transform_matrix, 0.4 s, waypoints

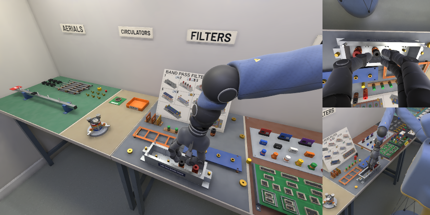R 508 55 78, 5 17 -98, 12 98 18, 25, tips 0 -24 177, 15 23 178, -15 23 178. Camera 140 25 578, 78 27 -57, 32 -95 0
matrix: -0.992 0.117 0.052 0.508 0.124 0.977 0.172 0.055 -0.031 0.177 -0.984 0.078; gripper: 0.025; thumb: 0.000 -0.024 0.177; index: 0.015 0.023 0.178; middle: -0.015 0.023 0.178

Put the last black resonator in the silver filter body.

matrix: -0.969 0.237 0.072 0.551 0.246 0.954 0.172 0.034 -0.028 0.184 -0.983 0.131; gripper: 0.031; thumb: 0.000 -0.027 0.177; index: 0.015 0.026 0.178; middle: -0.015 0.026 0.178
